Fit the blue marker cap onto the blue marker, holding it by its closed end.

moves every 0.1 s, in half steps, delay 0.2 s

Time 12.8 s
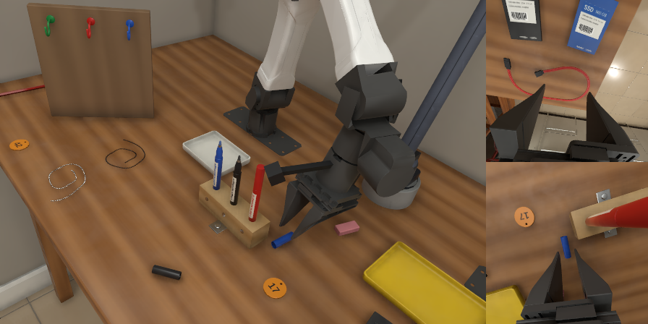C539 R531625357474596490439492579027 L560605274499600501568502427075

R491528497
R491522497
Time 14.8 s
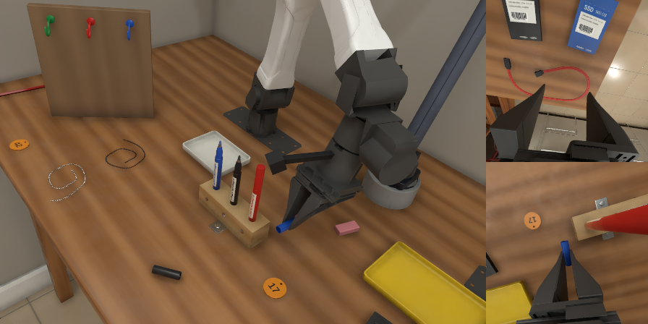C539 R531618357474596486438494578012 L560605274499600501568502427075

R509456541502532463500
R507450568503548447500
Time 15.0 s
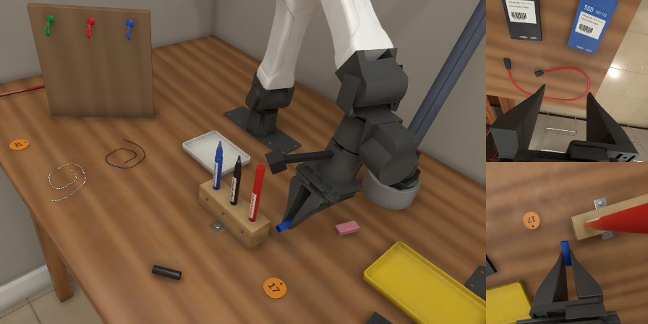C539 R531618357474596487438494578012 L560605274499600501568502427075

R502450589506560436500
R496452596507566432500
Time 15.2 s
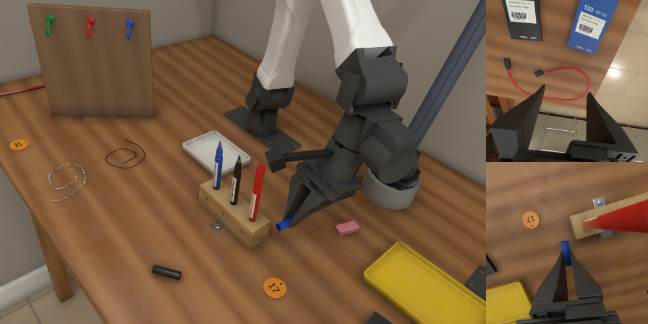C539 R531618358476596487440496580012 L560605274499600501568502427075

R490460601509568430500
R489472607513568429500
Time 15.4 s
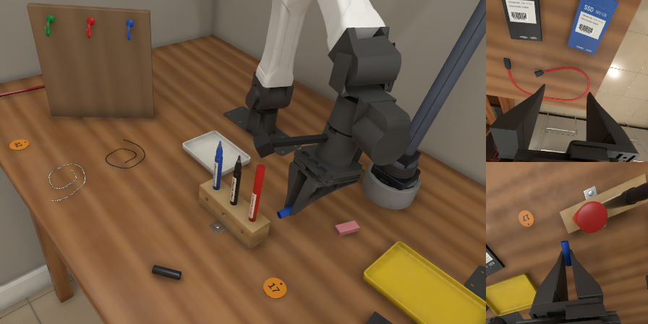C539 R530613362488599488450504586012 L560605274499600501568502427075

R491480607513568429500
R500480597510566427500
